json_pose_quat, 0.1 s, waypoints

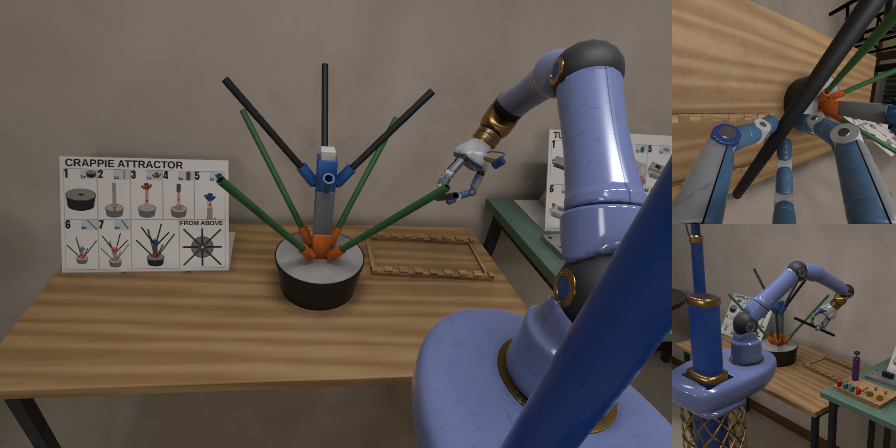R 538 -34 285, -24 56 -80, 53 76 37, 21, tips 0 -15 147, 17 11 147, -17 11 147. Base. Camera -218 419 704, 82 -20 -53, -19 -98 8
{"arm": {"position": [0.538, -0.034, 0.285], "rotation": [0.195, -0.232, -0.919, -0.253], "gripper": 0.021, "thumb": [0.000, -0.015, 0.147], "index": [0.017, 0.011, 0.147], "middle": [-0.017, 0.011, 0.147]}, "base": [0.000, 0.000, 0.000]}

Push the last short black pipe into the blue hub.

{"arm": {"position": [0.525, -0.007, 0.312], "rotation": [0.220, -0.246, -0.897, -0.294], "gripper": 0.007, "thumb": [0.000, 0.000, 0.139], "index": [0.011, 0.000, 0.143], "middle": [-0.012, -0.001, 0.143]}, "base": [0.000, -0.001, 0.000]}
